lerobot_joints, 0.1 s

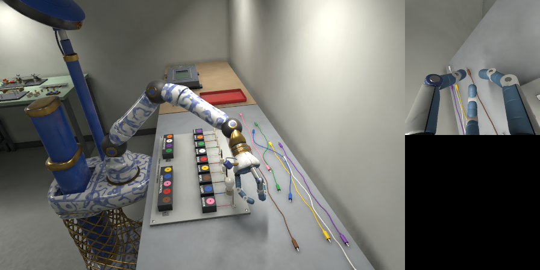R joints 1 40 -33 80 -39 37 -102, 598 -400 124, 17 -79 -59, -19 56 -81, 28, tips 0 -22 146, 19 11 147, -19 11 147. Torso joints 433. Base. Camera 412 -934 702, 4 85 -52, 99 -9 -7
{"j1.pos": 1.2, "j2.pos": 40.1, "j3.pos": -33.2, "j4.pos": 80.2, "j5.pos": -38.5, "j6.pos": 36.9, "j7.pos": -101.7, "grip.pos": 20, "thumb_x.pos": 0.0, "thumb_y.pos": -22.1, "thumb_z.pos": 146.4, "index_x.pos": 19.2, "index_y.pos": 11.0, "index_z.pos": 146.7, "middle_x.pos": -19.3, "middle_y.pos": 11.0, "middle_z.pos": 146.7, "t1.pos": 432.6, "forward.pos": 0.0, "left.pos": 0.0, "turn_left.pos": 0.0}

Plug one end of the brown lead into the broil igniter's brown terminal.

{"j1.pos": 7.0, "j2.pos": 46.2, "j3.pos": -31.2, "j4.pos": 76.4, "j5.pos": -40.7, "j6.pos": 23.7, "j7.pos": -103.2, "grip.pos": 20, "thumb_x.pos": 0.0, "thumb_y.pos": -22.1, "thumb_z.pos": 146.4, "index_x.pos": 19.3, "index_y.pos": 11.0, "index_z.pos": 146.1, "middle_x.pos": -19.3, "middle_y.pos": 11.0, "middle_z.pos": 146.0, "t1.pos": 432.6, "forward.pos": -0.2, "left.pos": -0.1, "turn_left.pos": 0.0}
